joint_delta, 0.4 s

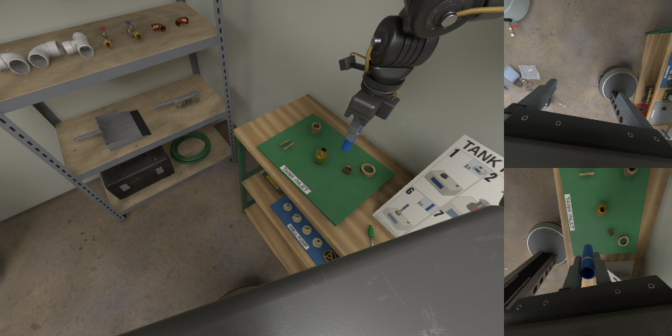R joints 130 55 -125 130 -75 16 132, 405 -364 253, 0 0 -100, 48 -88 0, 21. L joints -1 131 2 113 -72 37 120, 354 535 380, 0 0 -100, 0 -100 0, 110. Torso joints 737. Base. Camera 119 -20 642, 55 -17 -82, -30 -95 0

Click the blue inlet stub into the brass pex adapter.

R500502500502500499501490 L498501502500501500501500 B500500444
